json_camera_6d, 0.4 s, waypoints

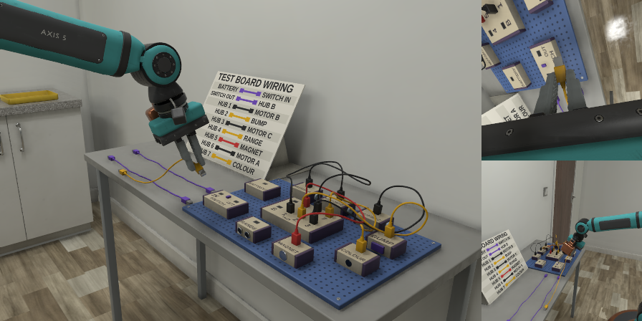R -99 4 936, 32 86 40, -81 46 -36, 14. Camera 1199, 0 -95 -31
{"arm": {"position": [-0.099, 0.004, 0.936], "rotation": [0.489, 0.210, -0.847, -0.813, 0.460, -0.356], "gripper": 0.014}}

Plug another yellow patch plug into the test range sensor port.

{"arm": {"position": [0.004, 0.046, 0.816], "rotation": [0.299, 0.628, -0.719, -0.862, 0.500, 0.078], "gripper": 0.000}}
